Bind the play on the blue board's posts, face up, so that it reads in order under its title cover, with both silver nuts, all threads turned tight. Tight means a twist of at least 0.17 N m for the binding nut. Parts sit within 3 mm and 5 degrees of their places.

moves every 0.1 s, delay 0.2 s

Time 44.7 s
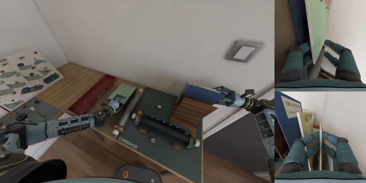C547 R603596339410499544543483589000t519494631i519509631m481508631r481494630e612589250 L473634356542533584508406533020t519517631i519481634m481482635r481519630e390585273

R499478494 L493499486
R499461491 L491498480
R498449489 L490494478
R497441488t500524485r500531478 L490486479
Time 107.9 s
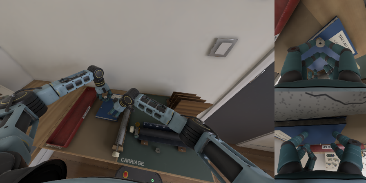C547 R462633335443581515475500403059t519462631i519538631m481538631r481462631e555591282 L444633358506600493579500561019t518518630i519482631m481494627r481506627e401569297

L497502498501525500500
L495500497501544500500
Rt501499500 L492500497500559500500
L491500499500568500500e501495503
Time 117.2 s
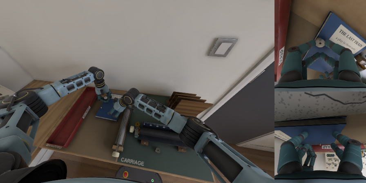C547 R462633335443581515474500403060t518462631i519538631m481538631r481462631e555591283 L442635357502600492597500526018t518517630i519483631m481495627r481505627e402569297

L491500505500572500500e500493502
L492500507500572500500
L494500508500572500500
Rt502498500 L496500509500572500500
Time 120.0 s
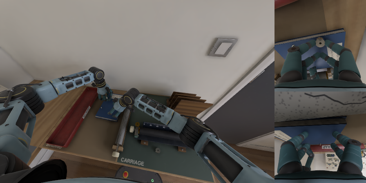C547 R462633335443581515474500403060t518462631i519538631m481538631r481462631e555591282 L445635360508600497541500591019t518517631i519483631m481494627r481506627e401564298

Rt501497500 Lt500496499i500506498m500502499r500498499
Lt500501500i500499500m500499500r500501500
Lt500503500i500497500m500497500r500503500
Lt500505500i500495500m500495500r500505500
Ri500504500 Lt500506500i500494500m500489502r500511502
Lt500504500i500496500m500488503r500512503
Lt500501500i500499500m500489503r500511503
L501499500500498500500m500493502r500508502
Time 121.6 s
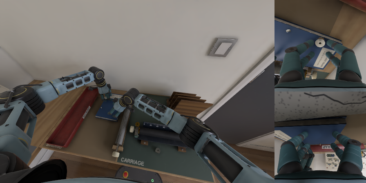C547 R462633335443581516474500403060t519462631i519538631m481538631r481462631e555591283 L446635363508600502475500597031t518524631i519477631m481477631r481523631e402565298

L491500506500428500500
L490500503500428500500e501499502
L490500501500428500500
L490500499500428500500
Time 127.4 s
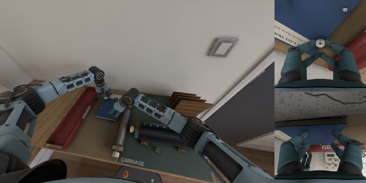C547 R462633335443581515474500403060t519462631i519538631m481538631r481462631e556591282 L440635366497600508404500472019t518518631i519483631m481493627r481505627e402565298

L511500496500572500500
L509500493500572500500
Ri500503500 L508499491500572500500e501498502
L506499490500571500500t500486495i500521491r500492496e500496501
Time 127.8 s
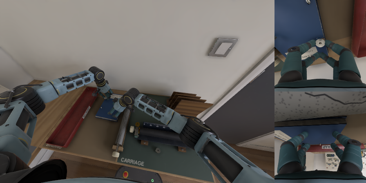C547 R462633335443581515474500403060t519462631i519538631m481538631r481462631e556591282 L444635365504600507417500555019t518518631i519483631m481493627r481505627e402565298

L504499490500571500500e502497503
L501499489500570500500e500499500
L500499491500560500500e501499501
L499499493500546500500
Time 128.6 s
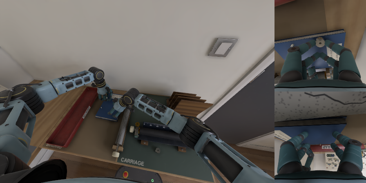C547 R462633335443581515474500403060t519462631i519538631m481538631r481462631e555591282 L446635360508600497539500592019t518517631i519482631m481493627r481505627e401564298

hold
Lt500493498i500511496m500504498r500496498
Lt500501500i500499500m500499500r500499500
Lt500502500i500498500m500498500r500502500
Lt500504500i500496500m500496500r500504500
Lt500506500i500495500m500491502r500511502
Lt500505500i500495500m500489503r500513503
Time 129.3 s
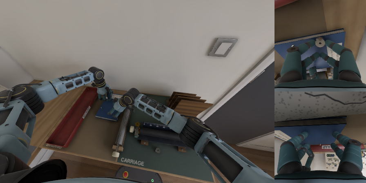C547 R462633335443581515474500403060t519462631i519538631m481538631r481462631e555591282 L445635360508600497540500592023t518519631i519480631m481491628r481506627e401564298

Lt500502500i500498500m500489503r500513503
Lr500509502
L501500500500494500500m500495501r500506501
L502500502500482500500
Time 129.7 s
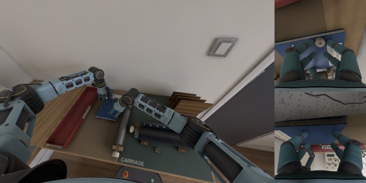C547 R462633335443581515474500403060t519462631i519538631m481538631r481462631e555591282 L445635360508600497540500592032t518524631i519476631m481481630r481519630e401564298

L502500505500465500500
L501500508500448500500
L500500509500436500500m500499500
L498500510500430500500e501499501
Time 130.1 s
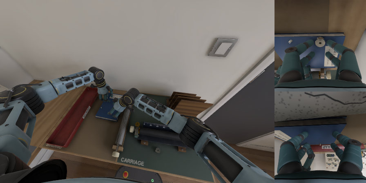C547 R462633335443581515474500403060t519462631i519538631m481538631r481462631e555591282 L446635361509600499515500599032t518524631i519476631m481477631r481523630e401564298

L496500509500428500500e502498503
L494500508499428500500
L492500507500428500500
Ri500503501 L491500505500428500500
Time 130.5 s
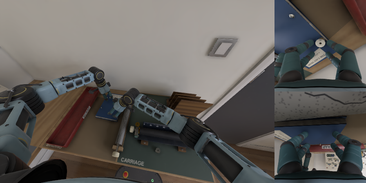C547 R462633335443581515474500403060t519462631i519538631m481538631r481462631e555591282 L445635364506600505437500577032t518524631i519476631m481477631r481523631e401564298

L490500502500428500500
L490500500500428500500e501500501
L490500498500428500500e501499501
L491500496500428500500
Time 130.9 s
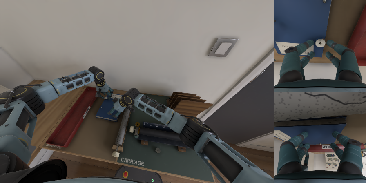C547 R462633335443581515474500403060t519462631i519538631m481538631r481462631e555591282 L441635366500600508400500501032t518524631i519476631m481477631r481523631e402565298

L492499493500428500500
L493500492500429500500
L495500490500429500500
L497500490500428500500e501501501
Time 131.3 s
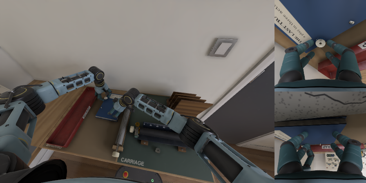C547 R462633335443581515474500403060t519462631i519538631m481538631r481462631e555591282 L438635364494600506435500424032t518524631i519476631m481477631r481523631e401565298

L499500489499428500500
L501499489499428500500
L504500490500428500500
L506500491500428501500
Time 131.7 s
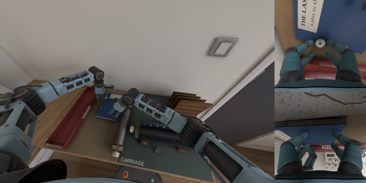C547 R462633335443581515474500403060t519462631i519538631m481538631r481462631e555591283 L437635361492600499515500401032t518524631i519476631m481477631r481523631e401566298

L509500492500428501500e502504500
L510500494500428500500e501502500
L511500496500428500500e501502500
Rt501498501 L511500499500428500500e501503500
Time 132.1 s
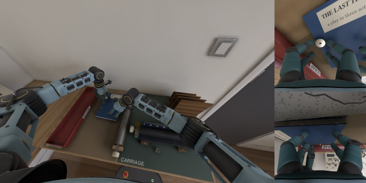C547 R462633335443581515474500403060t519462631i519538631m481538631r481462631e555591283 L439635358495600493586500448032t518524631i519476631m481477631r481523631e402568297

L510500500500435500500
L508500501500447500500
L505500501500464500500
L503499501500480500500
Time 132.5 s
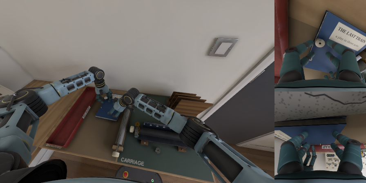C547 R462633335443581515474500403060t519462631i519538631m481538631r481462631e555591283 L443635357502600492596500528032t518524631i519476631m481477631r481523631e402568297

Rt501498500
hold
L500500500
Ri500503500
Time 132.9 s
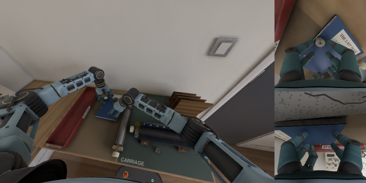C547 R462633335443581515474500403060t519462631i519538631m481538631r481462631e555591283 L444635358504600493586500551032t518524631i519476631m481477631r481523631e402569297

hold
hold
L500501500
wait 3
Lt500495500i500505500m500505500r500496501
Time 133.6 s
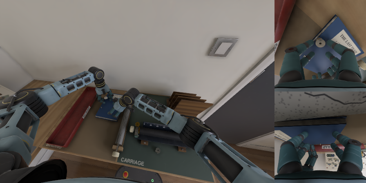C547 R462633335443581516474500403060t519462631i519538631m481538631r481462631e555591283 L443635358504600493586500551032t518524631i519476631m481477631r481523631e402569297

hold
L501500499t500495500i500505500
Lt500495500i500505500m500505500r500495500
Lt500501500i500505500m500505500r500495500
Lt500496499i500506498m500505499r500494498
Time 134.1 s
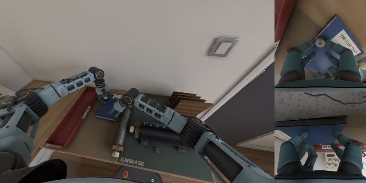C547 R462633335443581516474500403060t519462631i519538631m481538631r481462631e555591283 L444635358504600493586500551023t518520631i519480631m481481631r481519631e402569297

Lt500488496i500518493m500515494r500484493
Lt500480491i500527486m500524487r500475486
Ri500503501 Lt500480491i500528486m500522488r500477488
Lm500515492r500485492
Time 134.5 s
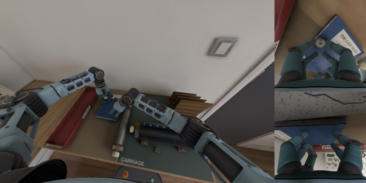C547 R462633335443581516474500403060t519462631i519538631m481538631r481462631e556591283 L444635358504600493586500551020t518518631i519482631m481491628r481509628e402569297

L500500500500502500500t500482493i500527487m500514493r500486493
L498499500500512500500r500487493
L496499499500526500500t500483493m500513493
Rt501499500 L494500499500544500500t500486495i500521491m500508496r500492496
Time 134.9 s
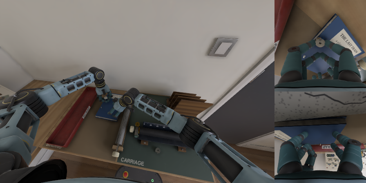C547 R462633335443581515474500403060t519462631i519538631m481538631r481462631e555591283 L444635357504600493587500549018t518517630i519483631m481494627r481505626e402569297

L491500499500559500500t500485494i500523490m500510495r500490495e501494503
L490499501500568500500
L490499503500571500500
L491499505500572500500
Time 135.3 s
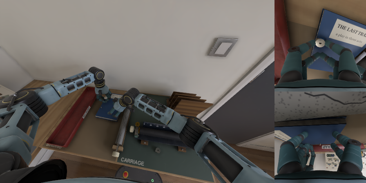C547 R462633335443581515474500403060t519462631i519538631m481538631r481462631e555591283 L441635357500600492600500498019t518517630i519483631m481494627r481505627e402569297

L492500507500572500500
L494500509500573500500
L496499510500573500500e500495501
L499499511500573500500e500495501
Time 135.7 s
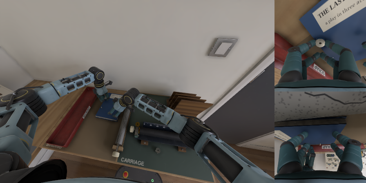C547 R462633335443581515474500403060t519462631i519538631m481538631r481462631e555591283 L438635359493600495563500423019t518517630i519483631m481494627r481505627e402567297

L503499511500573499500e501494503
R501508499500500500500 L507499510500573499500t500489496
Rt500500501 L510499508499573499500t500494499i500522491m500509496r500491496
L513499505499574499500i500518493m500508497r500493498
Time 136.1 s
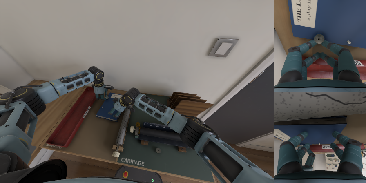C547 R462633335443581515474500403062t519461631i519539631m481538631r481462631e556591282 L436635363491600502482500402008t518509627i519484631m481494627r481505627e402566297

Ri500500501 L515499502499574500500t500500501i500513495m500505499r500495499
L516499499500574500500t500502501i500508497m500502500r500499500
Ri500496501 L516499497499574500500t500504502i500503499m500500501r500501501e500497500
Ri500494501 L514499495499574499500t500508503i500493502m500493503r500509503e500496501
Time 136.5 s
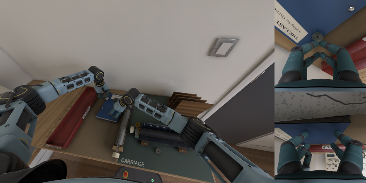C547 R462633334444581515474500403065t518463631i519544631m481538631r481462631e556591282 L438635366495600508414500450000t518506628i519492629m481493628r481506628e402565297

Ri500492500 L513499494499574499500i500492503r500508503
Rt501496500i500491500 L511500493499573500500i500492502m500494502
Rt501495500 L509500490499573500500
Ri500491500 L505501489499573500500
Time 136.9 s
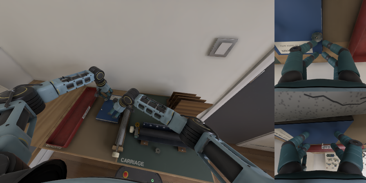C547 R461634334443581515475500403062t518465631i519543631m481538631r481462631e555591282 L443635366503600508406500535014t518513630i519483632m481488631r481512630e402564298

Rt501495500i500491500 L502502488500573500500i500506498e499499500
Ri500490500 L499502489500573500500i500512497e499498500
Rt502496500 L498502490500571500500i500517496e500498501
Rt502497501 L498502493500561500500i500519496e501499501
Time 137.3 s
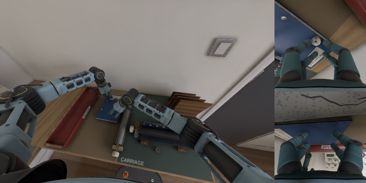C547 R461634335443581515474500403062t518462631i519540631m481538631r481462631e555591283 L446635363508600503466500594026t518514631i519471634m481486631r481514631e401565299

Ri500491501 L498502496500548500500i500520495
L499501498500529500500i500520494
Rt501498501 Li500520494
Rt501498500i500492500 Li500519494
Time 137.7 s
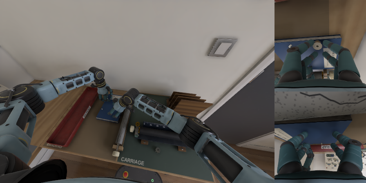C547 R462633335443581515474500403061t519461631i519538631m481538631r481462631e555591283 L445635360508600497533501594019t518514631i519478633m481486631r481514631e402564299

L503500502i500519494
Li500518493
L504500502i500518493
hold
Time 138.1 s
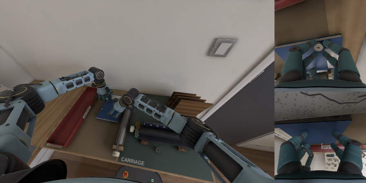C547 R462633335443581515474500403061t519461631i519538631m481538631r481462631e556591283 L445635360507600496539501592014t518514631i519484632m481486631r481514631e402564299

Rt501499501 Lt501506500i500512494m500495500r500505500
Lt501512500i500506495m500490500r500509500
Lt501513500i500505495r500509500
Rt501499500 Lt500510501i500504496
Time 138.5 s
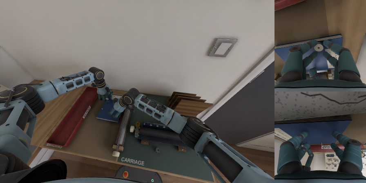C547 R462633335443581515474500403060t519461631i519538631m481538631r481462631e556591283 L445635360507600496539501592016t518516631i519485631m481484631r481516631e402564299

Lt500507501i500504497
Li500504497
L503499501500499499500t500503501i500504498
L504500502500490500500i500503498
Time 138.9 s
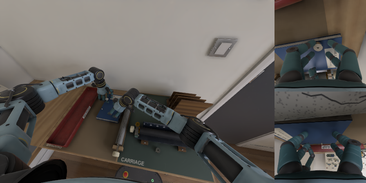C547 R462633335443581515474500403059t519462631i519537631m481538631r481462631e556591283 L445635360507600497539500592030t519527631i519481630m481477631r481523631e402564299

Ri500493500 L504500504500477500500t499500500i500503499
L504500506500458500500t499499500i500503499
L503500509500442500500t500498500i500503499
L502500510500432500500t500497500e501499501
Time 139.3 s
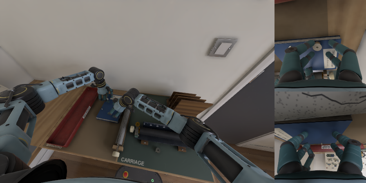C547 R462633335443581515474500403059t519462631i519537631m481538631r481462631e556591283 L445635361508600498524500597034t518528631i519478630m481476631r481524631e402564299

Rt500500501i500494501 L501500511500428499500t500497500i500505499
L499500511501428499500t500497500
L496500511501428500500i500510499
Ri500495500 L492500509500427500500i500512499
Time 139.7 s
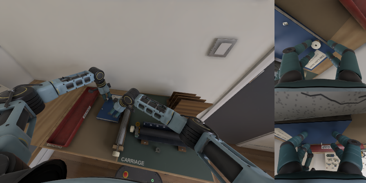C547 R462634335443581515474500403059t519461631i519537631m481538631r481462631e556591283 L445635364507600504448500585037t518525631i519471631m481476631r481524631e402565299

L490500506500427500500i500513499e500499500
L488500503500427500500e501499502
Rt501499500 L488500500500428500500i500510498e500498501
L489500497500428500500
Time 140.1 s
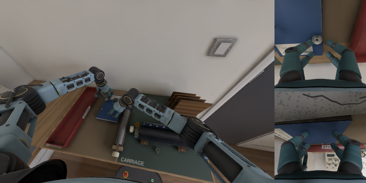C547 R461633335443581515474500403059t518462631i519538631m481538631r481462631e555591283 L442635366501600508401500515030t518523631i519477631m481476631r481524631e402565298

L491500495500428500500i500504499
L493500493500428500500i500497501
Ri500495500 L495500492500429501500i500493501
L496501490500429501500i500493501
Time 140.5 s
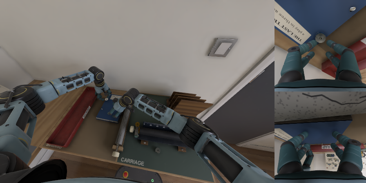C547 R462633335443581515474500403059t518462631i519538631m481538631r481462631e555591283 L438635365495600506425500433023t518523631i519485630m481476631r481524631e402565298

L498500489500428500500i500495501e500501500
Rt501499500 L500500489500428500500e500501500
L504500490500428500500e501501500
L507501491500428500500t501497499i500499500e502503501
